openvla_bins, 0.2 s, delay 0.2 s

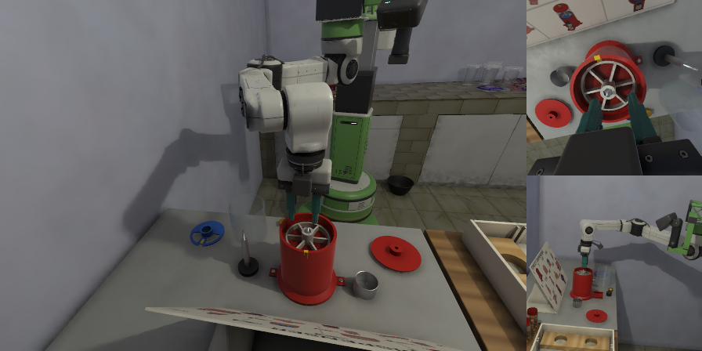R 85 81 499, 7 85 51, -96 -8 26, 38. Base. Camera 536, -7 -86 -51

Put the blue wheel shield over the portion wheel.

93 118 146 132 175 156 173 128 128 128
